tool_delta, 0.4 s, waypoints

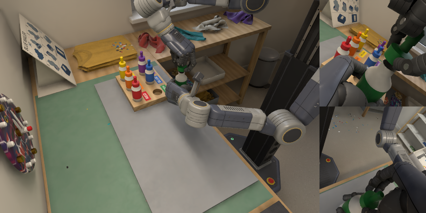R 75 448 644, 3 100 4, 87 -1 -49, 24, tips 15 26 124, 24 65 125, 5 64 125, -10 43 56, -22 42 50. L 81 546 662, 37 39 84, 92 -1 -40, 19, tips 15 -28 124, 23 -60 125, 6 -64 124, -10 -43 56, -22 -41 51. Base. Camera 731, -1 71 70, 100 1 0

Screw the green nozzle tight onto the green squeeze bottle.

R499500514502500460485t503533487i497480492m500485493r500500500l500500500 L500504499477500510485t501490498i499505499m500505498r500500500l500500500 B500500500
